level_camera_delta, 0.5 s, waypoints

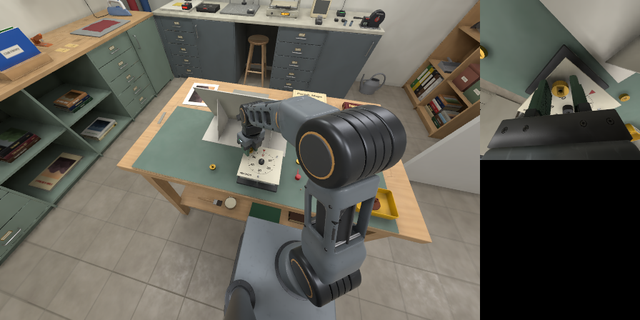R 42 530 416, 0 100 0, 81 0 59, 34. Camera 630, 0 83 56, 100 0 0

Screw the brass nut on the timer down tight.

R500500501500388500487
